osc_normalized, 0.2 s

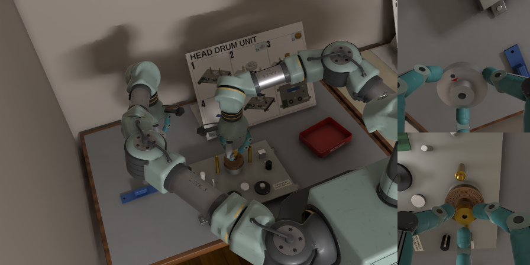R 484 128 107, 0 0 -100, 79 -61 0, 28, tips 0 -22 147, 18 10 147, -20 11 147. L 633 320 122, 0 0 -100, -100 5 0, 56, tips 0 34 146, 31 -19 147, -32 -20 146. Base. Camera -285 462 1066, 66 -20 -72, -38 -92 -9

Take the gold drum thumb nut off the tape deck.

[0.000, 0.000, -0.003, -0.001, 0.001, -0.699, 0.56, 0.000, 0.000, 0.000, 0.000, 0.000, 0.000, 0.000, 0.000, 0.000, 0.000, 0.000, 0.000, 0.000, 0.000, 0.000, 0.42, 0.000, 0.000, 0.000, 0.000, 0.000, 0.000, 0.000, 0.000, 0.000, 0.000, 0.000, 0.000]
